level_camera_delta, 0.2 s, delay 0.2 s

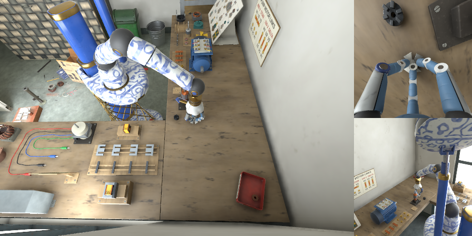R 50 792 471, 0 100 0, 82 0 57, 18, tips 0 -17 146, 15 9 147, -15 9 147. Base. Camera 812, -5 86 51, 100 5 0

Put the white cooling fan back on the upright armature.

R500489500500500500483t500504499i494497498m504498499 B500500500
